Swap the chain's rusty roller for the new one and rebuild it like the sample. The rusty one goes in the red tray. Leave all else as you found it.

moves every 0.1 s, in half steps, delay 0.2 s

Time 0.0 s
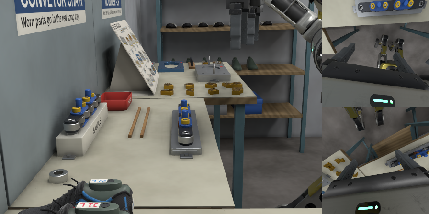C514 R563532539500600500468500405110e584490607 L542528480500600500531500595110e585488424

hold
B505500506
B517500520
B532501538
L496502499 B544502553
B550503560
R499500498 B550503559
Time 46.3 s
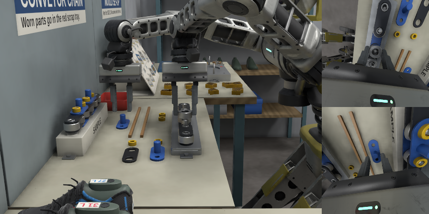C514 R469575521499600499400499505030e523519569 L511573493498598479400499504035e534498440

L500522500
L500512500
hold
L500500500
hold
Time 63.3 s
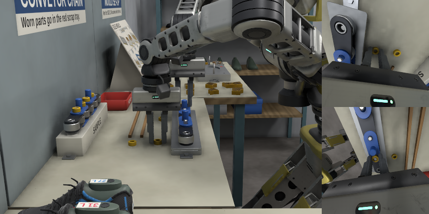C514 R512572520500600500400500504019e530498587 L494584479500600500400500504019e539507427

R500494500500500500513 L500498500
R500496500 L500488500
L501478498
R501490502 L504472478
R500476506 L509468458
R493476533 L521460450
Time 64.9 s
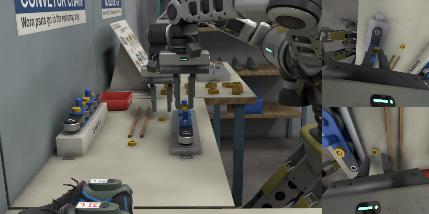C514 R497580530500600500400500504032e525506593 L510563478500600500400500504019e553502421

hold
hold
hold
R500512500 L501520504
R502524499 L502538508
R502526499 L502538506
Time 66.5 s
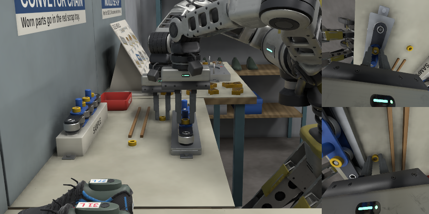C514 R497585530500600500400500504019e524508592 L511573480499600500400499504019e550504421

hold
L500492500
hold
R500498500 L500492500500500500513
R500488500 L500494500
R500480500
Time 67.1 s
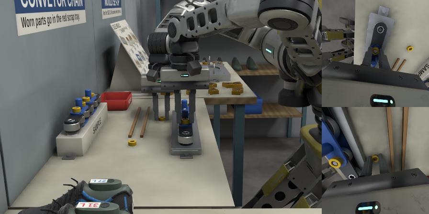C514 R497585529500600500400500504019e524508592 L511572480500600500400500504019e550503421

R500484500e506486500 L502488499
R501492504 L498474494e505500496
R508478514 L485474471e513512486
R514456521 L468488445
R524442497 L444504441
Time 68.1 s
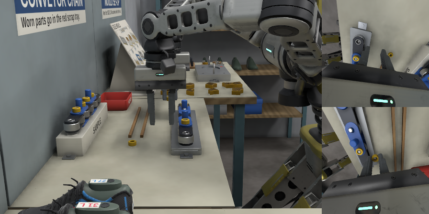C514 R505567523500600500400500504019e529498587 L492571468500600500400500504032e545506424

R525486412 L451534547e447508546
R521492413 L476522546
R515500427 L492512529
R507504446 L497504511
R500504471
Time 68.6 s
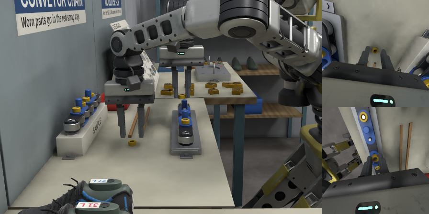C514 R511563500500600500400500504019e532500567 L478580478500600499400500504032e533507434

hold
hold
hold
R501522496 L500512500
R502540491 L500524500
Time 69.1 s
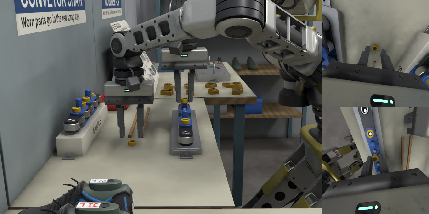C514 R511563495500600500400500504019e532501563 L478580478500600500400500504032e533507434

R500540492 L502526499
R499526498 L501516502
R500520500498502501500 L501508502
R500522500 L500502500500502500468
R500528500
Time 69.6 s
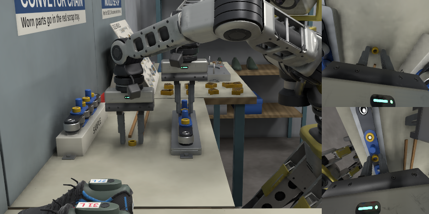C514 R511571493500600500400500504019e531505562 L478584478500600500400500504032e532509435

R500530500 L500500500500500500500
R500534500e498508494
R500530500
R501514502
R501498502
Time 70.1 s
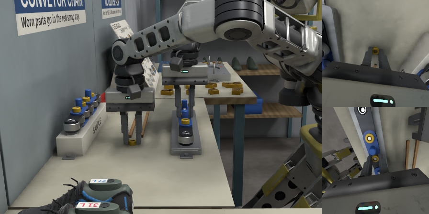C514 R511573493499600498400499505019e531505562 L479584479500600500400500504019e532508435

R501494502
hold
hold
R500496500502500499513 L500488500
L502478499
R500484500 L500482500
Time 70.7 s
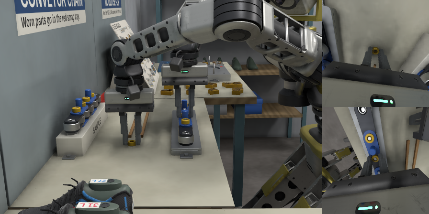C514 R511573493500600499400500505019e531505562 L478584478500600500400500504019e532508435

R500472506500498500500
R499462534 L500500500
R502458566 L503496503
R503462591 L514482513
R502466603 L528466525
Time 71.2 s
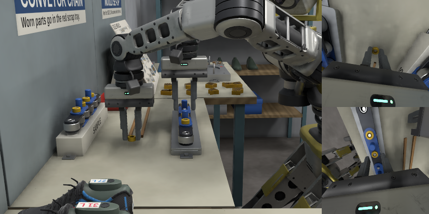C514 R511566498500600500400500504032e531499569 L478581478500600500400500504020e532507434

R503470607e509466604 L544460537
R503472607500500500528 L554460545
R503474607 L560462550
R502476610 L560464550e514476504
R502478610 L562466551e510478507
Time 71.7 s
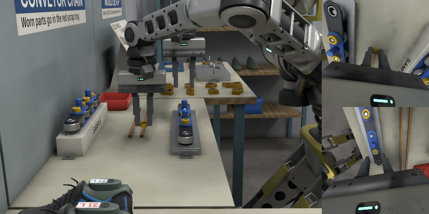C514 R513557525499600499400499504049e534492597 L489572487499600500400499504019e536500435

R502478608 L562470551
R504482609 L561472553
R503486605e544508587 L558476550
R501492585 L549486540e498492513
R502498560 L535496529e489508505
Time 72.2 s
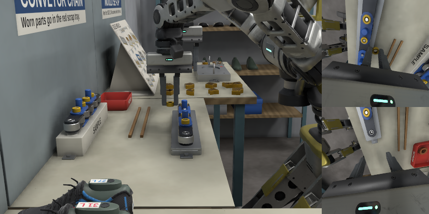C514 R514552554499600499400499504060e544493623 L505564500500600500400500504019e539493439

R501502531 L518502513e490510501
hold
L500500500
hold
hold
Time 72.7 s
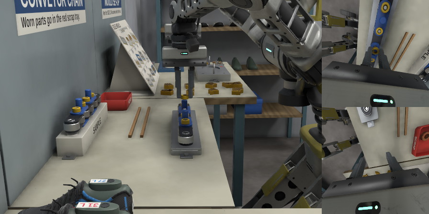C514 R514551565500600499400500504060e548494630 L512563505500600500400500504019e538494439

hold
R500500500 L500520508
L500538515
L499538511
L499528504
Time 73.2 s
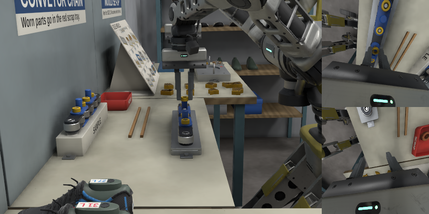C514 R514551565500600499400500504060e548494630 L512567507500600500400500504019e536495441

L500522500
L500522500
L500530500
L499540498
L500528500
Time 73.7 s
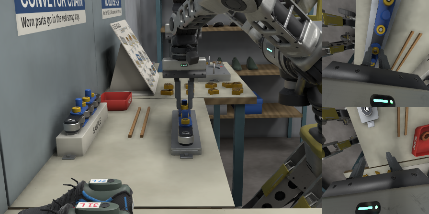C514 R515551565500600499400500504060e548494630 L512573507500600499400500504020e534496442

hold
L500510500
L500494500e501504496
L500490500
hold
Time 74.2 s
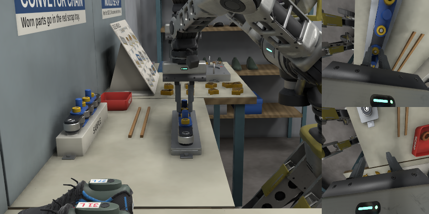C514 R514552565500600499400500504060e548494630 L512573507500600500400500505019e534496442

L500490500
hold
L500492500500500500513
L500494500
hold
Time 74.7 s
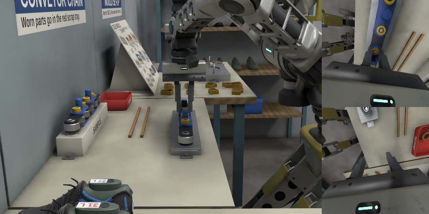C514 R514551565500600499400500504060e548494630 L512572507500600500400500504032e534496442

L500490500
L501472496
L501458473
L500456448
L498460428
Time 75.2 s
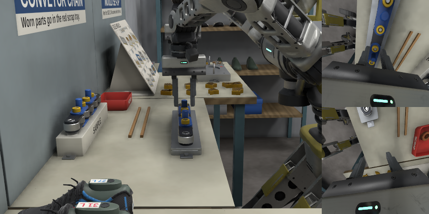C514 R514551565500600499400500504060e548494630 L512566505500600500400500504032e537495440

L499464417500500500528e550524434
L498466413e550530436
L498468411e552532442
L497470409e550532448
L499474409e547536453
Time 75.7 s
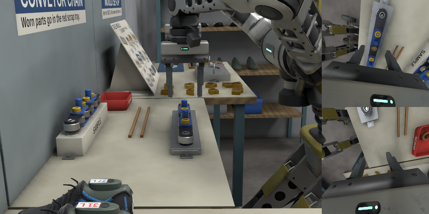C514 R514551565500600499400500504060e548494630 L511556484500600500400500504060e550501423

L497476409
L498480411
L498490428
L498498449
L499502473
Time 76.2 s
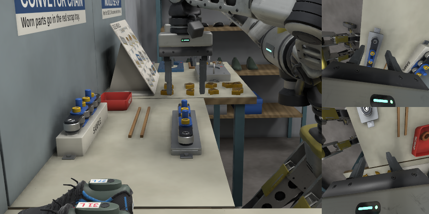C514 R514551565500600499400500504060e548494630 L510551461500600501400500504060e561511412

hold
L500500500
hold
hold
hold
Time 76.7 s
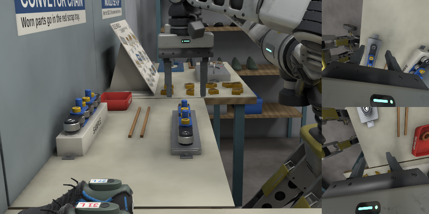C514 R514551565500600499400500504060e548494630 L510551458500600500400500504060e563512411

hold
hold
hold
hold
hold
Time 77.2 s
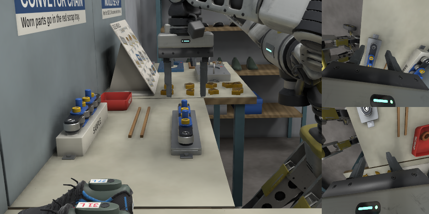C514 R514551565500600499400500504060e548494630 L510551458500600500400500504060e563512411

hold
hold
hold
hold
hold
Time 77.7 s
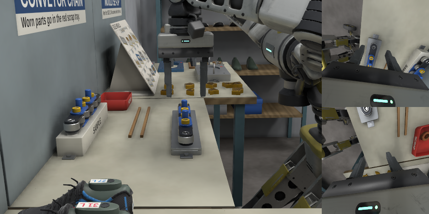C514 R514551565500600499400500504060e548494630 L510551458500600500400500504060e563512411

done
